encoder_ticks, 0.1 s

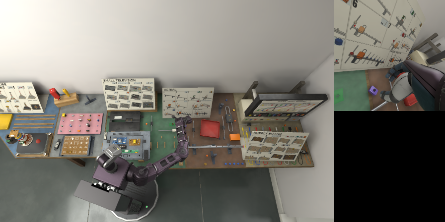R joints 66 42 -77 67 41 -61 65, 635 -305 847, -1 -1 -100, 87 -49 0, 32, tips 12 17 104, 20 62 105, 5 61 105, -8 34 55, -18 33 50. Torso joints 664. Base. Camera -68 -358 2472, 41 13 -90, 33 -95 1
2799,2521,1171,2806,2514,1351,2789,32,12,17,104,20,62,105,5,61,105,-8,34,55,-18,33,50,664,0,0,2048

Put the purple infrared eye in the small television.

2753,2489,1171,2742,2486,1416,2802,32,13,17,104,20,61,105,5,62,105,-9,33,55,-18,33,50,664,0,0,2048
